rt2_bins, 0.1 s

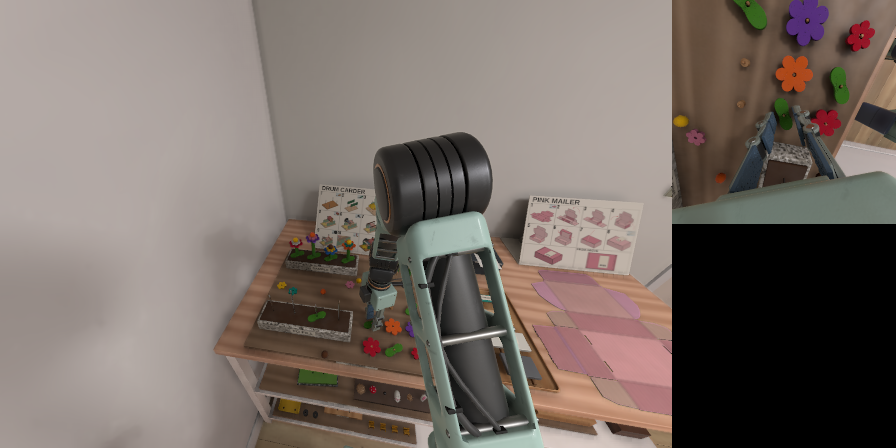R 432 137 52, 0 0 -100, -84 -54 0, 31. Base. Camera 5 156 720, 79 19 -58, 24 -97 0

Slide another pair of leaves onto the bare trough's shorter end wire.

0 128 128 127 128 128 128 197 128 128 128
